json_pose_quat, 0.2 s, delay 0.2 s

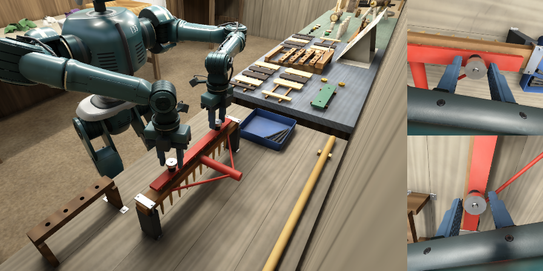R 517 -126 198, 1 1 -100, 85 53 1, 41. L 476 109 198, 1 1 -100, -6 100 1, 41. Base. Camera 953 -438 702, -56 56 -61, 71 70 -1
{"right": {"position": [0.517, -0.126, 0.198], "rotation": [0.003, 0.486, 0.874, 0.006], "gripper": 0.041}, "left": {"position": [0.476, 0.109, 0.198], "rotation": [0.006, -0.029, 1.000, 0.005], "gripper": 0.041}, "base": [0.000, 0.000, 0.000]}

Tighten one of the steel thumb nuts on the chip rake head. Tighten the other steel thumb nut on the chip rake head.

{"right": {"position": [0.516, -0.127, 0.199], "rotation": [0.004, 0.058, 0.998, 0.004]}, "left": {"rotation": [0.006, -0.467, 0.884, 0.003]}}
